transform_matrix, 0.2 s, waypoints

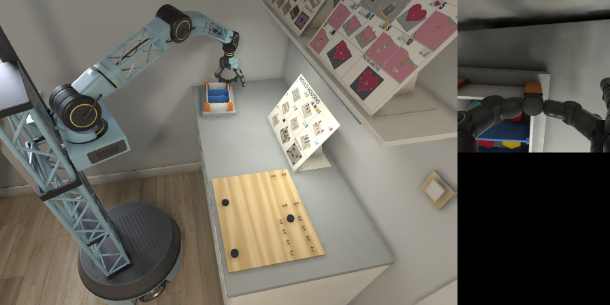R 912 253 75, 0 4 -100, 86 -52 -2, 24, tips 0 -26 158, 30 100 174, 0 21 159, -30 95 176. Camera 50 -967 966, 41 57 -71, 82 -57 1
matrix: 0.518 0.855 0.000 0.912 0.855 -0.518 0.041 0.253 0.035 -0.021 -0.999 0.075; gripper: 0.024; thumb: 0.000 -0.026 0.158; index: 0.030 0.100 0.174; middle: 0.000 0.021 0.159; ring: -0.030 0.095 0.176

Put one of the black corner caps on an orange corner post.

matrix: 0.518 0.855 0.000 0.912 0.855 -0.517 0.041 0.253 0.035 -0.021 -0.999 0.075; gripper: 0.010; thumb: 0.000 -0.023 0.156; index: 0.030 0.100 0.175; middle: 0.000 0.015 0.157; ring: -0.030 0.096 0.176
